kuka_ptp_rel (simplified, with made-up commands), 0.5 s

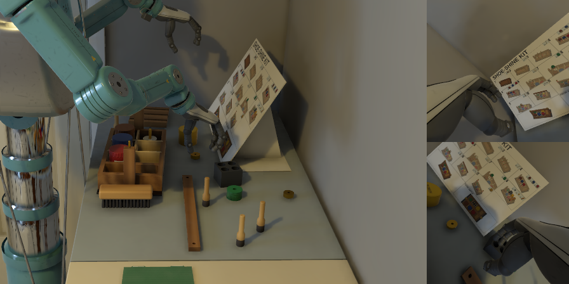R joints 39 14 -74 83 8 -62 60, 449 -2 94, 0 0 -100, 97 26 0, 46, tips 15 16 125, 24 77 125, 6 77 125. L joints -7 14 15 131 6 -72 14, 415 369 264, 28 8 -96, -91 -28 -30, 55, tips 16 -11 124, 24 -82 125, 6 -81 125. Torso joints 456. Base. Camera 325 -1510 800, 9 91 -41, 100 -8 5

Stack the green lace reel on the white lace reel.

R: PTP_REL {A1 1.65, A2 1.33, A3 5.09, A4 -15.19, A5 1.95, A6 8.31, A7 2.38}
R: GRIP(45.7)
L: PTP_REL {A1 -0.09, A2 -0.04, A3 0.00, A4 -0.07, A5 -0.02, A6 0.16, A7 -0.01}
L: GRIP(55.1)
